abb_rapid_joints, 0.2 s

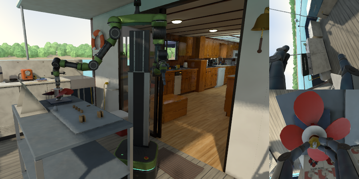R joints 64 29 72 -36 -85 -114, 279 -775 177, 0 1 -100, 67 75 1, 20, tips 0 -19 145, 12 20 146, -12 16 146. L joints 13 -14 140 0 -98 0, 495 312 332, 91 20 -37, -36 -8 -93, 126, tips 0 75 145, 12 -74 147, -12 -74 147. Torso joints 798. Base. Camera 1697 361 456, -96 -22 -20, -23 97 0
T_ROB_R: MoveAbsJ [64.0,29.3,71.8,-36.3,-85.1,-114.5], vmax, fine, tool0;
T_ROB_R: g_MoveTo 19.9;
T_ROB_R: Set_thumb [0.0,-18.9,145.2];
T_ROB_R: Set_index [11.5,20.1,145.5];
T_ROB_R: Set_middle [-11.5,16.1,146.1];
T_ROB_L: MoveAbsJ [12.5,-14.3,140.4,-0.1,-97.6,-0.1], vmax, fine, tool0;
T_ROB_L: g_MoveTo 126.1;
T_ROB_L: Set_thumb [0.0,75.2,145.4];
T_ROB_L: Set_index [11.5,-74.0,146.6];
T_ROB_L: Set_middle [-11.5,-74.0,146.6];
Set_torso [798.0];
Set_base [0.0,0.0,0.0];

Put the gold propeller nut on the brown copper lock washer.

T_ROB_R: MoveAbsJ [64.0,29.3,71.8,-36.3,-85.2,-114.6], vmax, fine, tool0;
T_ROB_R: g_MoveTo 25.4;
T_ROB_R: Set_thumb [0.0,-22.3,145.4];
T_ROB_R: Set_index [11.5,23.6,145.9];
T_ROB_R: Set_middle [-11.5,19.4,146.3];
T_ROB_L: MoveAbsJ [12.5,-14.3,140.4,0.0,-97.6,-0.1], vmax, fine, tool0;
T_ROB_L: Set_index [11.5,-74.1,146.5];
T_ROB_L: Set_middle [-11.5,-74.1,146.5];
